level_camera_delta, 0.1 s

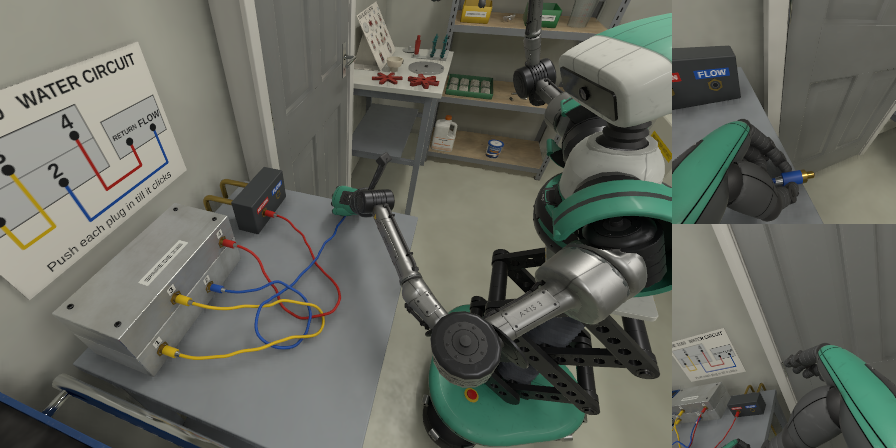R 288 132 930, -55 52 -65, -82 -18 55, 96, tips 15 -12 123, 21 106 124, 4 106 125, -13 107 122, -28 104 102. L 47 578 708, 29 76 58, 90 -1 -44, 3, tips 15 -34 123, 16 -59 124, 7 -45 62, -10 -44 56, -22 -42 51. Base. Camera 603, -1 68 73, 100 1 0

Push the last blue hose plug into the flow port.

R500500500500500500500 L489497535501482498497t503481493i503519493m500500501r500500500l501500500 B500500500
